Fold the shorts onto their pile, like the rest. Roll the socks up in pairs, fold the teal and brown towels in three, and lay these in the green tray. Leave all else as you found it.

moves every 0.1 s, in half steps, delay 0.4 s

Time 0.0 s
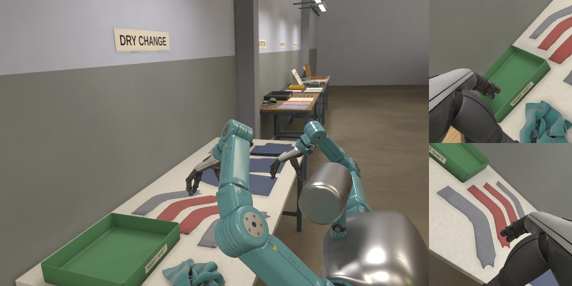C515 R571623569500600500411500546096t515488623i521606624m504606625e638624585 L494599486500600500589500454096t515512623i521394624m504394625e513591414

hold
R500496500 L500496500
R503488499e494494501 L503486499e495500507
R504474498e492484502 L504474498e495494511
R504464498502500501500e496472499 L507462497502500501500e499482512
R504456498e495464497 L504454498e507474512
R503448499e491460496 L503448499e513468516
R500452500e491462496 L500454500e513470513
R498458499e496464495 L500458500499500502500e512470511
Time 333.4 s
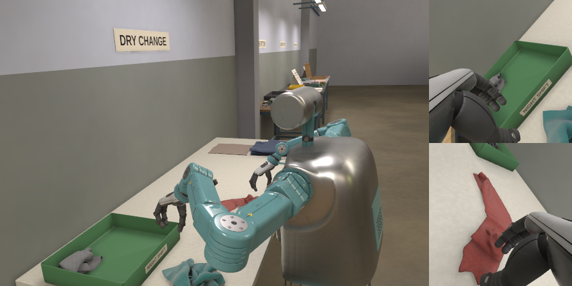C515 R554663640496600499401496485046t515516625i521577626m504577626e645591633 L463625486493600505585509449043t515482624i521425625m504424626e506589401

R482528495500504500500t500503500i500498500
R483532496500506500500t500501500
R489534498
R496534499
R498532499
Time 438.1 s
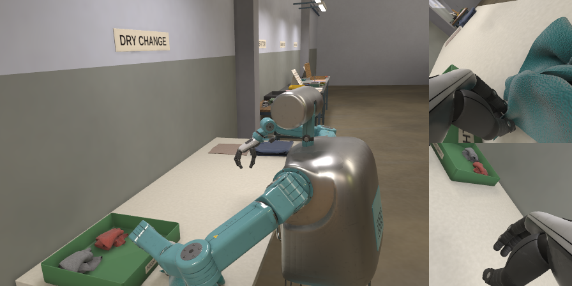C515 R534630633495600499400495492032t516523624i521570625m504571626e630599639 L455676502501600502465502406004t515467625i521449626m504448627e487619426

Li497520490
Lt503468486m500512493
hold
hold
Li498521490m501512494
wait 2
Lt504467486
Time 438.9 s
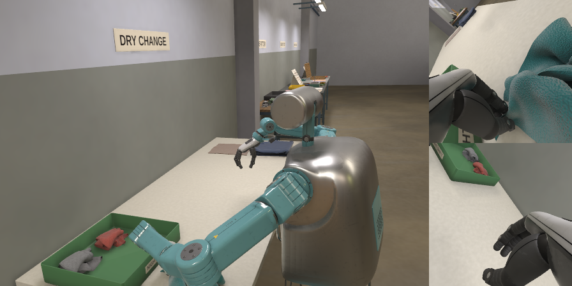C515 R534630633495600499400495492032t516523624i521570625m504571626e630599639 L455676502501600502465502406001t515466625i521450626m504449626e487619426

hold
hold
Li498522489
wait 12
L501482498
L504460498
L507442497503496499500
L509434497503490499500
L513428499504480498500
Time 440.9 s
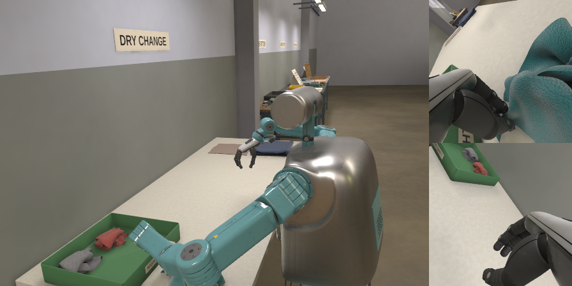C515 R534630633495600499400495492032t516523624i521570625m504571626e630599639 L455676502501600502465502406001t515466625i521450626m502451626e487619426

L518428502507472497500
L523430506508470498500
L524434507508470498500
L523442509507474497500
L520454509506480499500
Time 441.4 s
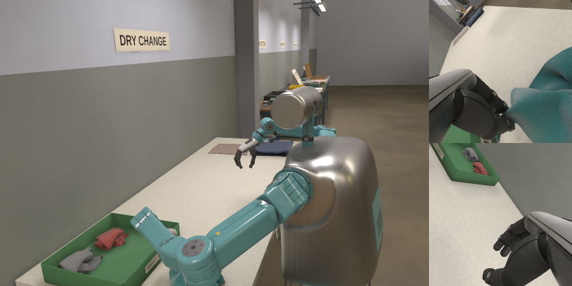C515 R534630633495600499400495492032t516523624i521570625m504571626e630599639 L457662502501600504472504404001t515466625i521450626m502451626e488613420

L514474505503488499500
L506492502
L500500500501500498500
hold
L500500500
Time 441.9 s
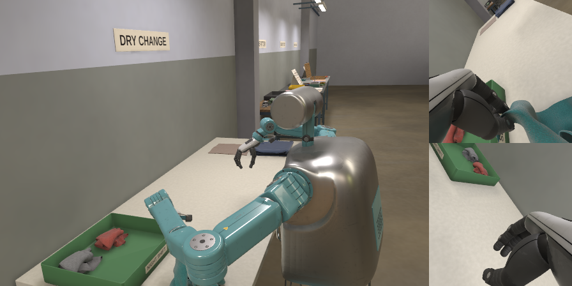C515 R534630633495600499400495492032t516523624i521570625m504571626e630599639 L462646504500600509495509401000t514466625i521450626m502451626e493605413

hold
hold
L504480501502496501500
L510460500504492501500
L514448500504490501500
L516446501506490499500
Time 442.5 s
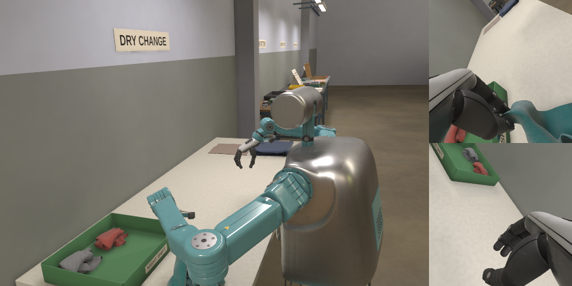C515 R534630633495600499400495492032t516523624i521570625m504571626e630599639 L464644504500599511499511401000t514466625i521450626m502451626e493605412

L517440504507488500500
L518436505509488501500
L520430506509488501500
L519428508507486500500
L519426511507484500500
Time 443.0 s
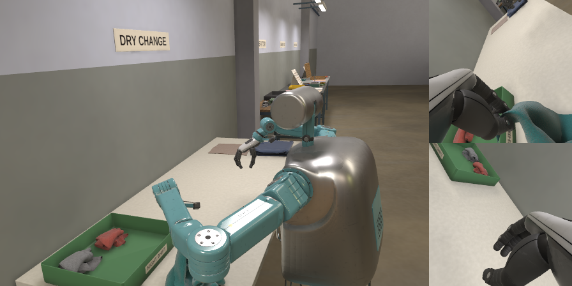C515 R534630633495600499400495492032t516523624i521570625m504571626e630599639 L466634504499599514505514401000t514466625i521450626m502451626e495601410

L521424512509484501500
L521422512511484502500
L521420515511482502500
L524416519511478505500e474486528
L524412521511476505500t505468486
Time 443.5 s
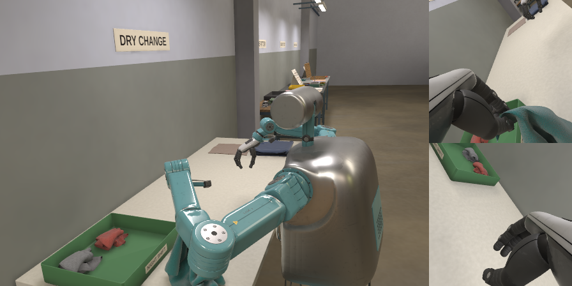C515 R534630633495600499400495492032t516523624i521570625m504571626e630599639 L471618506496598520516520403000t514466625i521450626m502450626e496597408

L526410525513476506500
L527410528513474506500
L526412533513474506500
L527416535513474506500
L524424536513474506500
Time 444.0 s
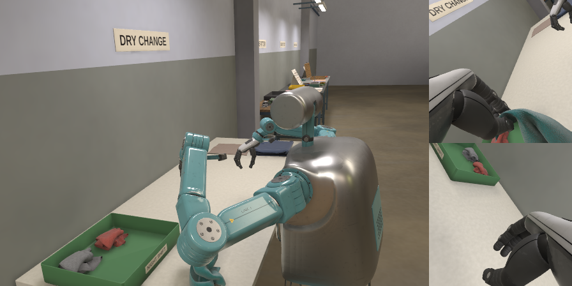C515 R534630633495600499400495492032t516523624i521570625m504571626e630599639 L477593511488595529534531411000t513466625i521450625m502450626e490594414

L521432536513474506500
L520440538510470507500
L521446541507468507500e504414568
L519452542506466509500e521404558
L519456542506468509500e531406550
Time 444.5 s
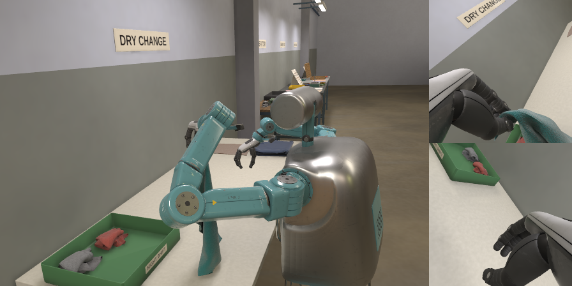C515 R534630633495600499400495492032t516523624i521570625m504571626e630599639 L483571520475590535551543426000t513465625i521450625m502450626e478583435

L517460543506468509500e537412552
L517462543504470508500e544418552
L518468541504472508500e547426552
L516472540504472508500e549434548
L516476537504474508500e552442545
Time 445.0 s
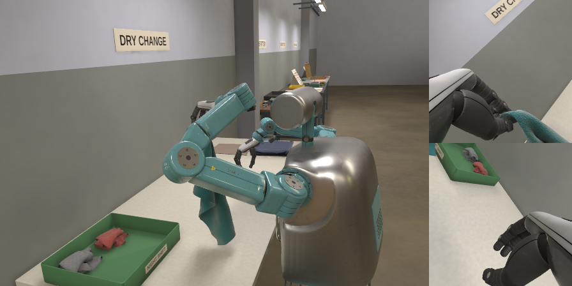C515 R534630633495600499400495492032t516523624i521570625m504571626e630599640 L488556530459586532567552446000t512465625i521451625m501450626e481560452

L516480537504476508500e554448542
L513484533504478505500e553456536
L511486530504482505500e549464531
L508492517502490504500e529478518
hold
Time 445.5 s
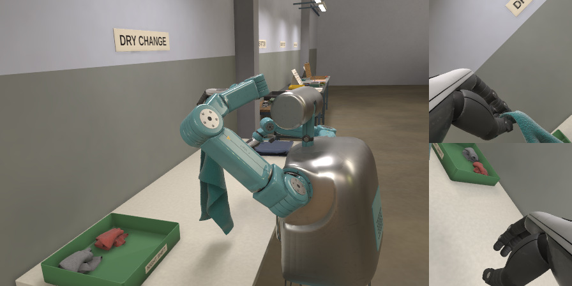C515 R534630633495600499400495492032t516523624i521570625m504571626e630599639 L491549540447582523574557466000t512465625i521451625m501450626e493541466

hold
hold
hold
hold
hold
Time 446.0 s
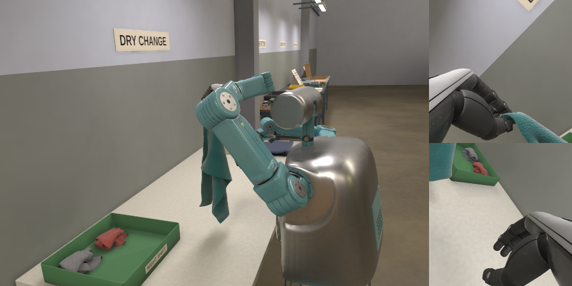C515 R534630633495600499400495492032t516523624i521570625m504571626e630599639 L494545547441579516576562479000t512465625i521451625m501450626e503533472

hold
hold
hold
hold
hold
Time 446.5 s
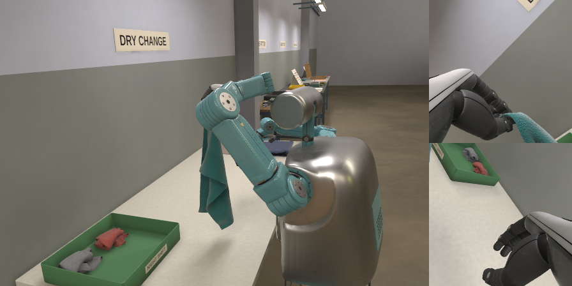C515 R534630633495600499400495492032t516523624i521570625m504571626e630599639 L494545547441579516576562479000t512465625i521451625m501450626e503533472

hold
hold
hold
hold
hold
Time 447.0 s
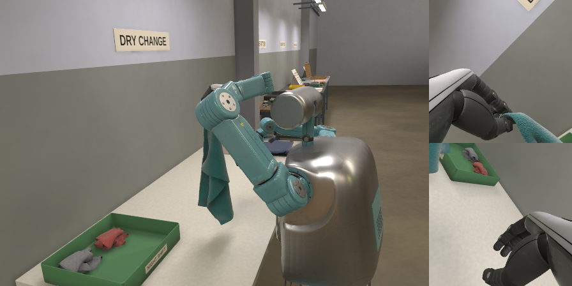C515 R534630633495600499400495492032t516523624i521570625m504571626e630599639 L494545547441579516576562478000t512465625i521451625m501450626e503533472

hold
hold
hold
hold
hold
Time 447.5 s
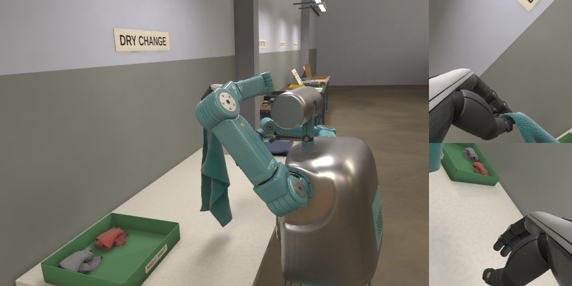C515 R534630633495600499400495492032t516523624i521570625m504571626e630599639 L494545547441579516576562478000t512465625i521451625m501450626e503533472

hold
hold
hold
hold
hold
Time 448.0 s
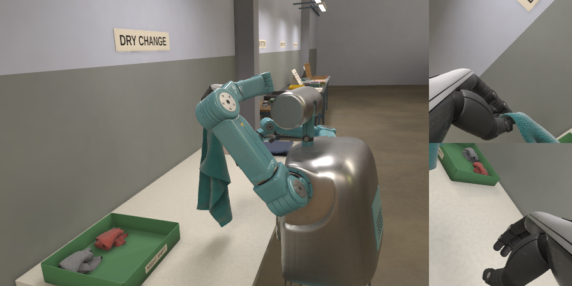C515 R534630633495600499400495492032t516523624i521570625m504571626e630599639 L494545547441579516576562478000t512465625i521451625m501450626e503533472

hold
hold
hold
hold
hold
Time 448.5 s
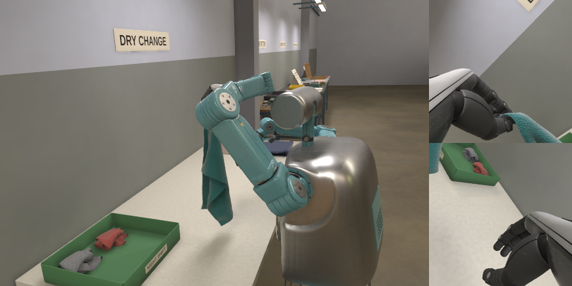C515 R534630633495600499400495492032t516523624i521570625m504571626e630599639 L494545547441579516576562478000t512465625i521451625m501450626e503533472

hold
hold
hold
hold
hold
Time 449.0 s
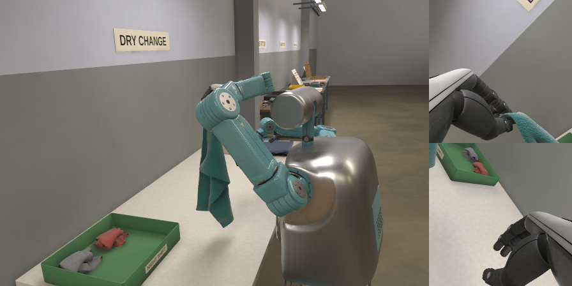C515 R534630633495600499400495492032t516523624i521570625m504571626e630599639 L494545547441579516576562478000t512465624i521451625m501450626e503533472

hold
hold
hold
hold
hold
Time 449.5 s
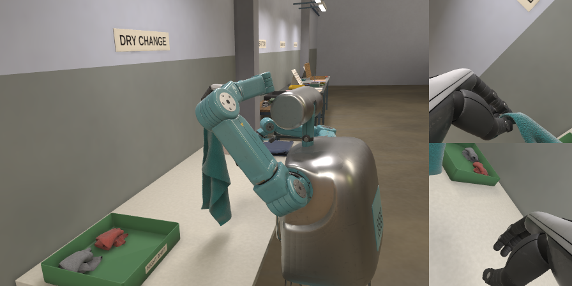C515 R534630633495600499400495492032t516523624i521570625m504571626e630599639 L494545547441579516576562478000t512465624i521451625m501450626e503533472

hold
hold
hold
hold
hold
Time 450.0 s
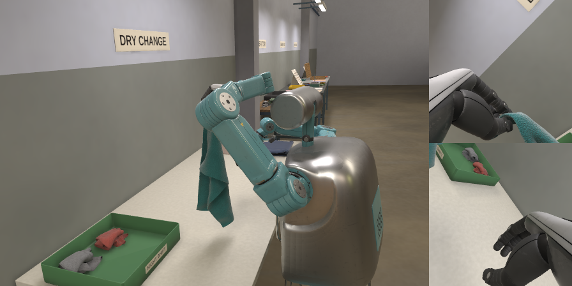C515 R534630633495600499400495492032t516523624i521570625m504571626e630599639 L494545547441579516576562478000t512465624i521451625m501450626e503533472

hold
hold
hold
hold
hold
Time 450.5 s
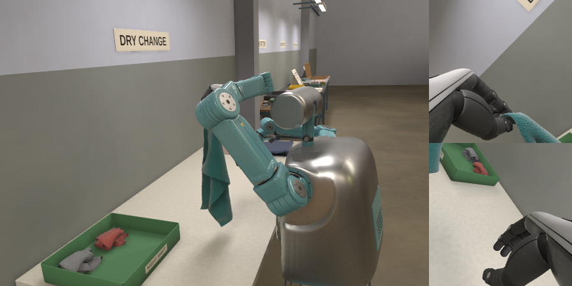C515 R534630633495600499400495492032t516523624i521570625m504571626e630599639 L494545547441579516576562478000t512465624i521451625m501450626e503533472

hold
hold
hold
hold
hold
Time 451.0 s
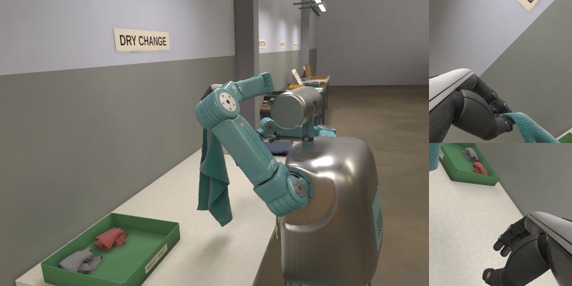C515 R534630633495600499400495492032t516523624i521570625m504571626e630599639 L494545547441579516576562478000t512465624i521451625m501450626e503533472

hold
hold
hold
hold
hold
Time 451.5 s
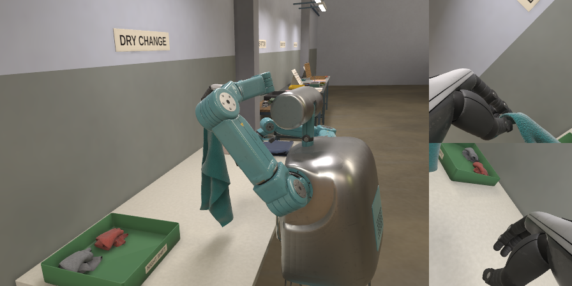C515 R534630633495600499400495492032t516523624i521570625m504571626e630599639 L494545547441579516576562478000t512465624i521451625m501450626e503533472

hold
hold
hold
hold
hold
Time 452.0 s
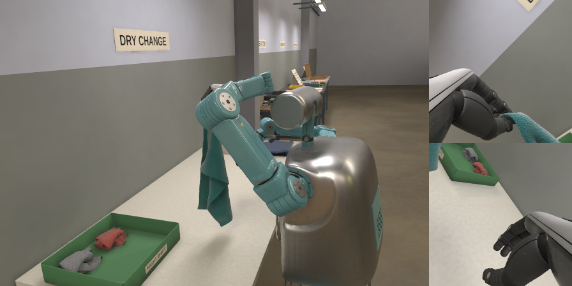C515 R534630633495600499400495492032t516523624i521570625m504571626e630599639 L494545547441579516576562478000t512465624i521451625m501450626e503533472

hold
hold
hold
hold
hold
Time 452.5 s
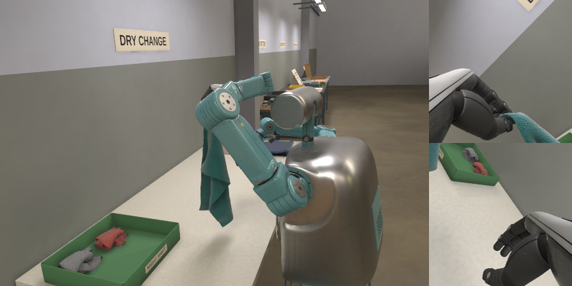C515 R534630633495600499400495492032t516523624i521570625m504571626e630599639 L494545547441579516576562478000t512465624i521451625m501450626e503533472

hold
hold
hold
hold
hold
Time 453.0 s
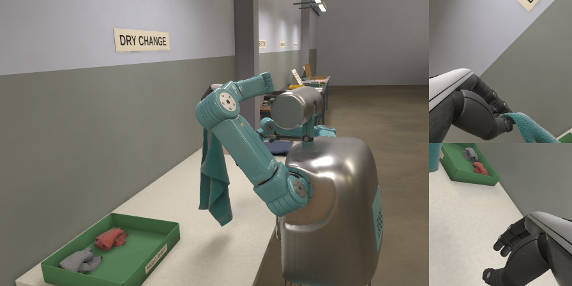C515 R534630633495600499400495492032t516523624i521570625m504571626e630599639 L494545547441579516576562478000t512465624i521451625m501450626e503533472

hold
hold
hold
hold
hold
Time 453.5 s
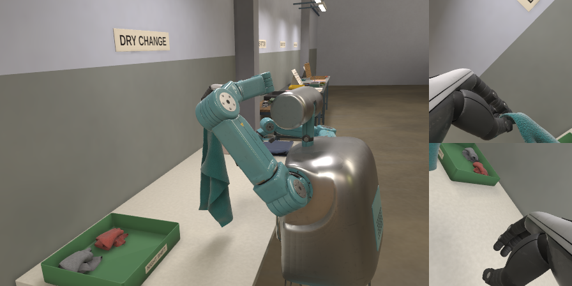C515 R534630633495600499400495492032t516523624i521570625m504571626e630599639 L494545547441579516576562478000t512465624i521451625m501450626e503533472

hold
hold
hold
hold
hold
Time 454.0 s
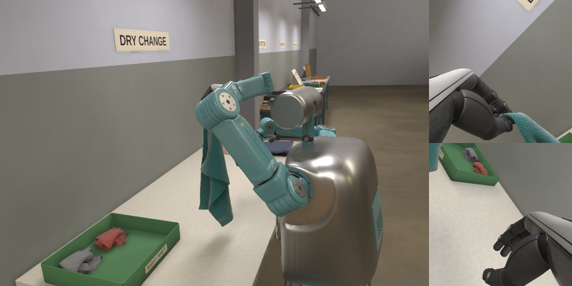C515 R534630633495600499400495492032t516523624i521570625m504571626e630599639 L494545547441579516576562478000t512465624i521451625m501450626e503533472

hold
hold
hold
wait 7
B500497501
B501489503
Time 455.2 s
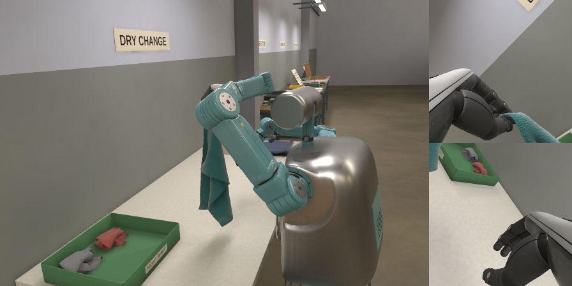C515 R534630633495600499400495492032t516523624i521570625m504571626e630599639 L494545547441579516576562478000t512465624i521451625m501450626e503533472

B502478506
B503467509
B503458512
B504450514
B505444516
B506439518
B506435519
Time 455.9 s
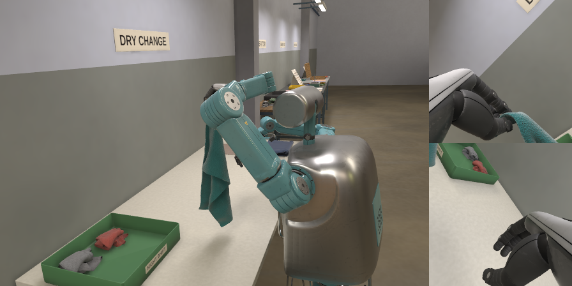C515 R536630639495600499401495491032t516523624i521570625m504571626e632599648 L497545552440579515576562480000t511465624i521451625m501450626e507533478

B506433519
B506434518
B506436518
B506440517
B505445516
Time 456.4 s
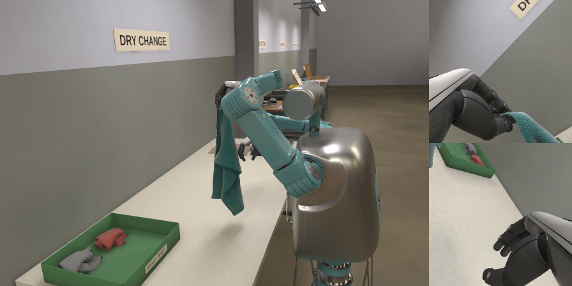C515 R540630661495600499401495485032t516523624i521570625m504571626e636599678 L506545572440579512577562484000t511465624i521451625m501450626e522533501

B504451514
B504459512
B503468509
B502478506
B501488504
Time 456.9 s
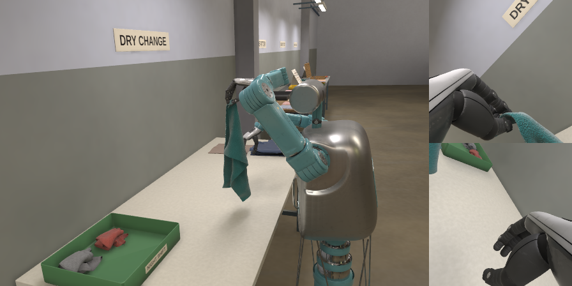C515 R544630689495600498403495478032t516523624i521570625m504571626e639599712 L517545598439579508578562489000t511465624i521451625m501450626e537533528

hold
hold
hold
hold
hold
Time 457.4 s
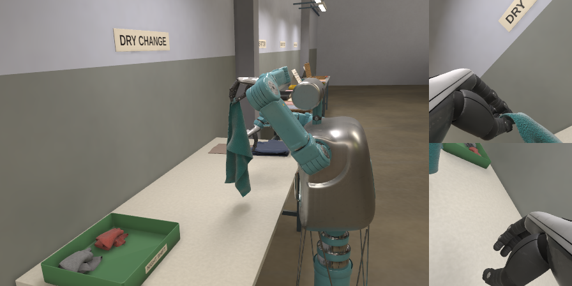C515 R546630704495600498403495475032t516523624i521570625m504571626e639599727 L521545612439579505578562492000t511465624i521451625m501450626e543533540

hold
hold
hold
hold
hold
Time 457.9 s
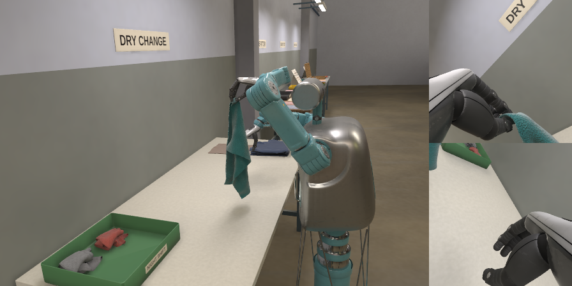C515 R545630703495600498403495475032t516523624i521570625m504571626e639599727 L521545611439579505578562492000t511465624i521451625m501450626e543533540

hold
hold
hold
hold
hold
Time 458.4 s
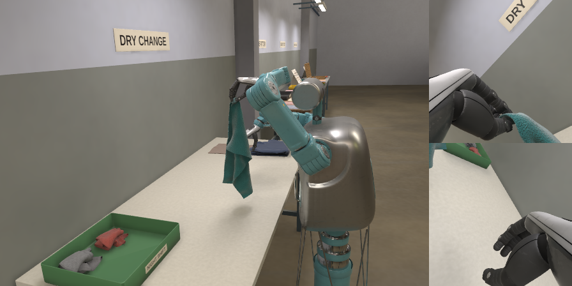C515 R545630703495600498403495475032t516523624i521570625m504571626e639599727 L521545612439579505578562492000t511465624i521451625m501450626e543533540

hold
hold
hold
hold
hold
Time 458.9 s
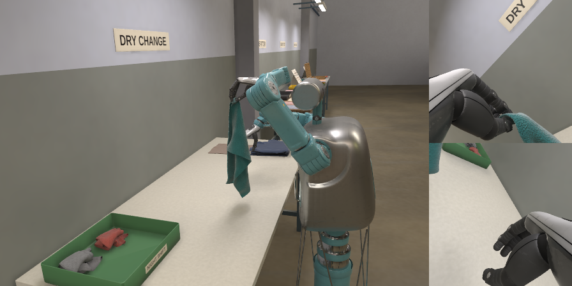C515 R545630703495600498403495475032t516523624i521570625m504571626e639599727 L521545612439579505578562492000t511465624i521451625m501450626e543533540

hold
hold
hold
hold
hold
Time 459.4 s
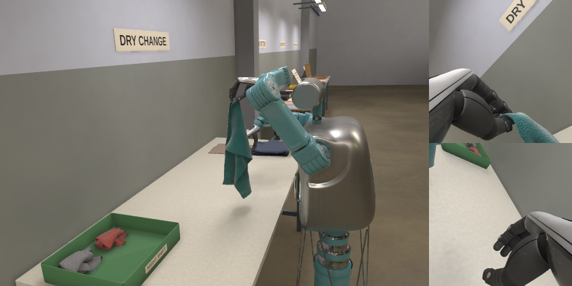C515 R545630703495600498403495475032t516523624i521570625m504571626e639599727 L521545612439579505578562492000t511465624i521451625m501450626e543533540

hold
hold
hold
hold
hold
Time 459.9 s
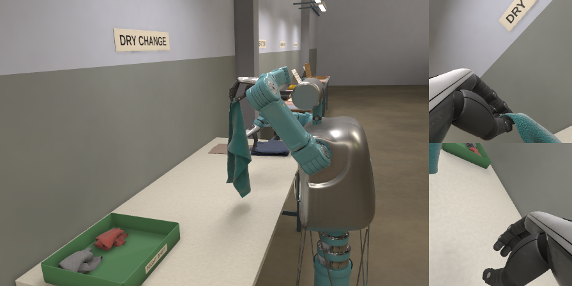C515 R545630703495600498403495475032t516523624i521570625m504571626e639599727 L521545612439579505578562492000t511465624i521451625m501450626e543533540

hold
hold
hold
hold
hold
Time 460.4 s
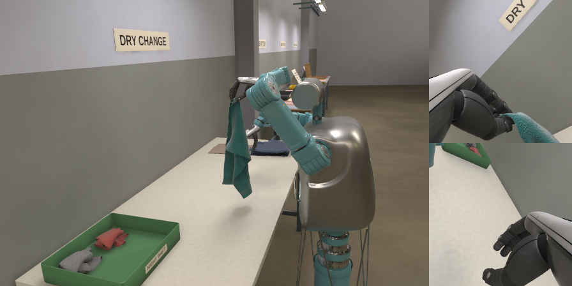C515 R545630703495600498403495475032t516523624i521570625m504571626e639599727 L521545612439579505578562492000t511465624i521451625m501450626e543533540

hold
hold
hold
hold
hold
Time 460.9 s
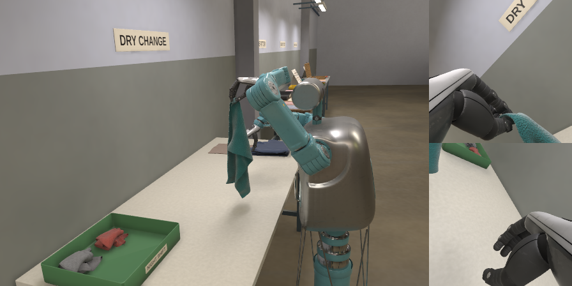C515 R545630703495600498403495475032t516523624i521570625m504571626e639599727 L521545612439579505578562492000t511465624i521451625m501450626e543533540

hold
hold
hold
hold
hold
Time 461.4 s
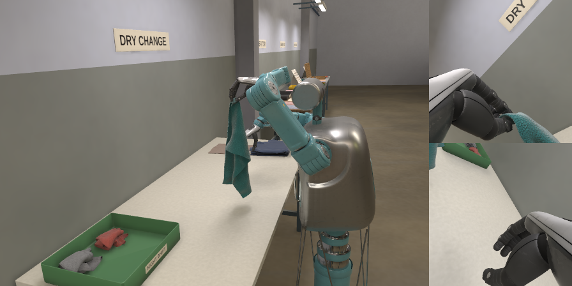C515 R545630703495600498403495475032t516523624i521570625m504571626e639599727 L521545612439579505578562492000t511465624i521451625m501450626e543533540

hold
hold
R500502500500498500500t500499500i500502500m500501499 L498500506500506500500
R500502500500496500500t500493500i500507500m500507499 L496500509500512500500
R499504502500496500500t500489500i500511500m500510500 L494500513499514497500
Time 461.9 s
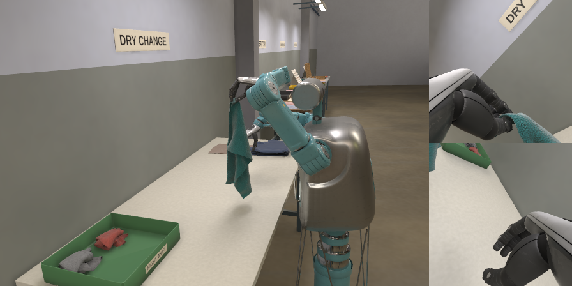C515 R545630703495600498403495475032t516523624i521570625m504571626e639599727 L521545612439579505578562492000t511465624i521451625m501450626e543533540

R497504501500496500500 L495500514499516497500
R498504499500494500500 L495502514499516497500
R500504500500494500500 L494502515498518499500
R500504500500494500500 L494502515500518500500
R499504502500494500500 L494502515501520498500
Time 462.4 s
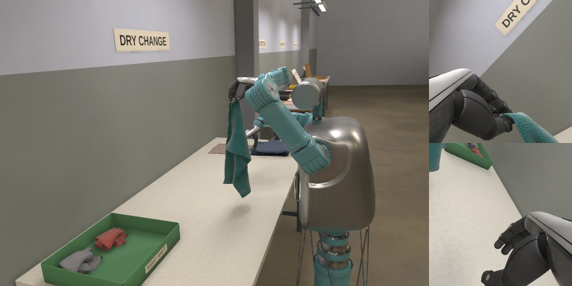C515 R545631703495600498404495473044t515517624i521577625m504577625e639599727 L520545613440579509578561487000t511465624i521451625m501450626e542534539

R497504501502492501500 L493500517499520497500
R497504501500492500500 L493500517499520497500
R497504501500494500500 L493502517499520497500
R497504501500494500500 L493502517499522497500
R497504498500492500500 L492502519499524497500
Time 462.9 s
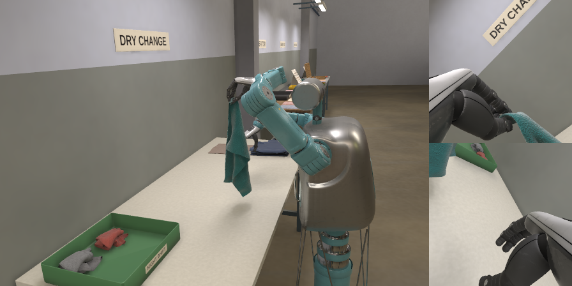C515 R545632704495600498406495467054t515512624i521581625m504581625e638600727 L519546618443580518576560474000t512465624i521451625m501450626e538538536

R497504498500492500500 L494502520499524497500
R495504497500492500500 L492502519499524497500e486516488
R493504495500492500500 L493502517499524497500
R493504493500492500500 L493502517499524497500
R493504493500492500500 L492504519499524497500
